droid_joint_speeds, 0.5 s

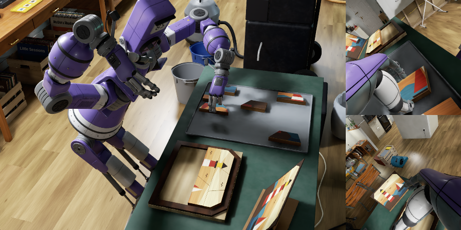R joints 70 123 17 88 117 -96 96, 326 -423 503, 62 53 -57, 40 -85 -35, 96, tips 15 -12 123, 21 106 124, 4 106 125, -13 107 122. L joints 138 63 -113 123 118 -48 -45, 397 123 29, 0 -2 -100, 2 100 -2, 49, tips 15 -15 124, 24 -79 125, 6 -79 125, -10 -40 63. Torso joints 352. Base. Camera 727 -1433 1151, -26 76 -59, 96 29 -4

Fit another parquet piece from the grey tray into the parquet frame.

[0.00, 0.00, 0.00, 0.00, 0.00, 0.00, 0.00, 0.00, 0.000, 0.000, 0.000, 0.000, 0.000, 0.000, 0.000, 0.000, 0.000, 0.000, 0.000, 0.000, 0.20, -0.05, 0.05, 0.00, 0.04, -0.04, 0.22, 0.64, -0.001, -0.002, -0.002, -0.001, 0.005, -0.001, 0.000, 0.005, 0.000, 0.000, -0.001, -0.009, 0.001, 0.000, 0.000, 0.000]
